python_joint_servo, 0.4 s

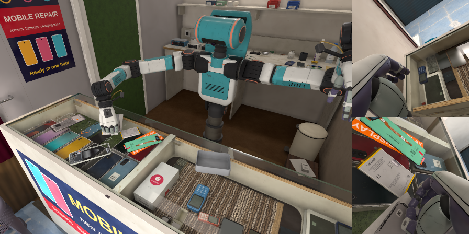R joints 84 53 -77 76 98 -69 -34, 608 -288 945, -9 -12 -99, 58 80 -15, 0, tips 18 42 103, 20 54 103, 6 36 87, -8 31 78, -18 33 70. L joints 124 84 -75 97 79 -102 26, 420 520 1241, 0 0 -100, -94 -34 0, 93, tips 15 10 122, 21 -103 119, 4 -105 123, -13 -106 119, -28 -102 98. Torso joints 375. Camera 1127 380 1550, -72 -44 -54, -52 85 0
right.servo_j([1.466, 0.916, -1.341, 1.325, 1.710, -1.209, -0.591])
right.gripper.move(0.000)
right.move_thumb(0.018, 0.042, 0.103)
right.move_index(0.020, 0.054, 0.103)
right.move_middle(0.006, 0.036, 0.087)
right.move_ring(-0.008, 0.031, 0.078)
right.move_little(-0.018, 0.033, 0.070)
left.servo_j([2.171, 1.474, -1.312, 1.689, 1.376, -1.778, 0.456])
left.gripper.move(0.093)
left.move_thumb(0.015, 0.010, 0.122)
left.move_index(0.021, -0.103, 0.119)
left.move_middle(0.004, -0.105, 0.123)
left.move_ring(-0.013, -0.106, 0.119)
left.move_little(-0.028, -0.102, 0.098)
torso.move(0.375)

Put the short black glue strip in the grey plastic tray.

right.servo_j([1.461, 0.917, -1.343, 1.324, 1.708, -1.207, -0.593])
right.move_thumb(0.018, 0.049, 0.098)
right.move_index(0.021, 0.046, 0.097)
right.move_middle(0.006, 0.034, 0.082)
right.move_ring(-0.008, 0.030, 0.074)
right.move_little(-0.016, 0.032, 0.066)
left.servo_j([2.171, 1.473, -1.312, 1.689, 1.375, -1.779, 0.457])
